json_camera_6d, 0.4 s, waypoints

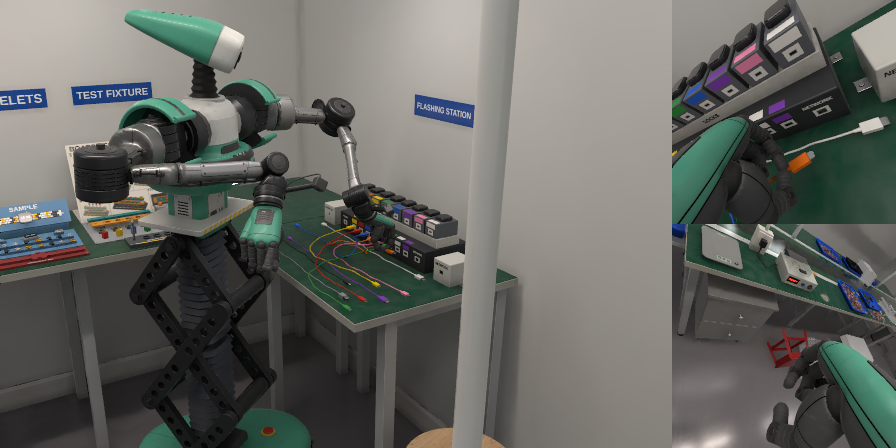R -127 104 1285, 0 95 32, -11 32 -94, 8, tips 18 30 107, 18 64 108, 6 44 74, -10 40 66, -21 39 60. L 142 83 1934, 2 95 32, -67 25 -70, 0, tips 18 -40 106, 19 -54 108, 6 -45 63, -10 -43 56, -22 -42 51. Base. Camera 763, 0 -95 -32
{"right": {"position": [-0.127, 0.104, 1.285], "rotation": [0.993, 0.037, -0.108, -0.115, 0.319, -0.941], "gripper": 0.008, "thumb": [0.018, 0.030, 0.107], "index": [0.018, 0.064, 0.108], "middle": [0.006, 0.044, 0.074], "ring": [-0.010, 0.040, 0.066], "little": [-0.021, 0.039, 0.060]}, "left": {"position": [0.142, 0.083, 1.934], "rotation": [0.743, 0.197, -0.640, -0.669, 0.254, -0.699], "gripper": 0.000, "thumb": [0.018, -0.040, 0.106], "index": [0.019, -0.054, 0.108], "middle": [0.006, -0.045, 0.063], "ring": [-0.010, -0.043, 0.056], "little": [-0.022, -0.042, 0.051]}, "base": [0.000, 0.000, 0.000]}

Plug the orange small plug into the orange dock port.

{"right": {"position": [-0.128, 0.104, 1.286], "rotation": [0.993, 0.037, -0.109, -0.115, 0.318, -0.941], "gripper": 0.008, "thumb": [0.018, 0.030, 0.107], "index": [0.017, 0.063, 0.108], "middle": [0.006, 0.044, 0.074], "ring": [-0.010, 0.040, 0.066], "little": [-0.021, 0.039, 0.060]}, "left": {"position": [0.099, 0.025, 2.020], "rotation": [0.960, 0.053, -0.276, -0.278, 0.328, -0.903], "gripper": 0.000, "thumb": [0.021, -0.062, 0.090], "index": [0.024, -0.032, 0.091], "middle": [0.006, -0.044, 0.063], "ring": [-0.011, -0.043, 0.056], "little": [-0.021, -0.042, 0.051]}, "base": [0.000, 0.000, 0.000]}
